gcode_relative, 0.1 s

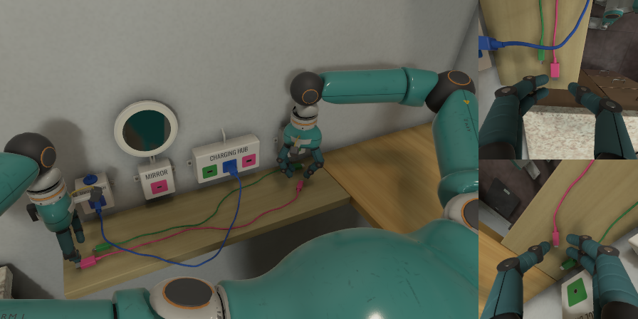R 468 -116 62, 2 -3 -100, 61 80 -1, 24, tips 0 -21 146, 12 20 147, -12 20 147. L 385 418 71, 0 0 -100, -99 -11 0, 29, tips 0 24 145, 12 -23 146, -12 -23 147. Base. Camera -145 229 641, 75 -23 -62, -30 -95 -1

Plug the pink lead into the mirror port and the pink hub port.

T1 G91 G1 X-0.2 Y-1.7 Z-2.7 A0.0 B0.0 C-0.3 S23.4
T2 G91 G1 X1.1 Y0.8 Z-4.9 A0.0 B0.0 C0.7 S29.0
